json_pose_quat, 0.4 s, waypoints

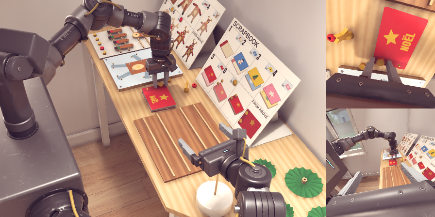R 461 -103 320, -3 98 -19, 100 4 3, 110. L 599 456 31, 0 0 -100, -100 8 0, 34. Camera 60 -712 1078, 31 66 -68, 91 -42 1
{"right": {"position": [0.461, -0.103, 0.320], "rotation": [0.451, -0.528, -0.561, -0.450], "gripper": 0.110}, "left": {"position": [0.599, 0.456, 0.031], "rotation": [0.002, -0.677, 0.736, 0.001], "gripper": 0.034}}

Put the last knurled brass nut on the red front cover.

{"right": {"rotation": [0.451, -0.528, -0.562, -0.450]}, "left": {"position": [0.602, 0.457, 0.048], "rotation": [0.013, -0.730, 0.683, 0.005]}}
